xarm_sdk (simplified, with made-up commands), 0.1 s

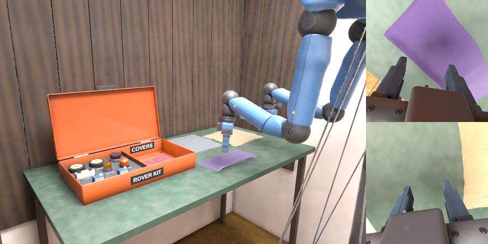R 475 -149 97, 8 1 -100, 100 0 8, 50. L 429 226 87, 4 4 -100, 65 -76 0, 66. Base. Camera -348 1118 492, 75 -62 -24, -63 -77 1
right.set_servo_cartesian([474.9, -149.4, 97.0, 175.6, -0.3, 90.3])
right.set_gripper_position(454)
left.set_servo_cartesian([428.7, 226.2, 87.4, -179.7, -3.3, 40.6])
left.set_gripper_position(597)
base.move(0.0, 0.0, 0.0)

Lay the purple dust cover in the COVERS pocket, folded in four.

right.set_servo_cartesian([494.3, -176.3, 97.5, 176.7, 0.0, 90.0])
left.set_servo_cartesian([435.7, 213.5, 86.9, -179.6, -2.8, 32.6])
base.move(0.1, 0.0, 0.0)
